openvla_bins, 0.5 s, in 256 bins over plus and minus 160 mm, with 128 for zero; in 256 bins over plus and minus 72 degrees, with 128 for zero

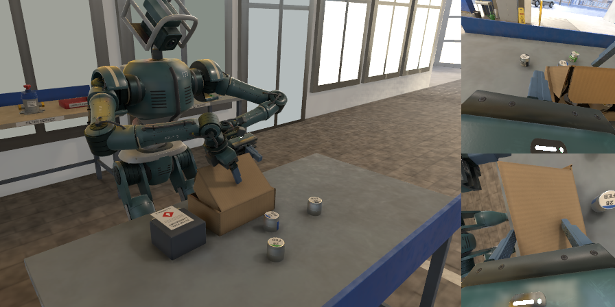R -8 62 1119, 26 67 69, 63 43 -65, 91. L 101 15 1244, 59 53 -61, -80 31 -51, 0. Base. Camera 596, 0 -94 -35

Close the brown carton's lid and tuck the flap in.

122 147 143 107 134 111 208 138 113 110 158 141 142 1 128 128 128
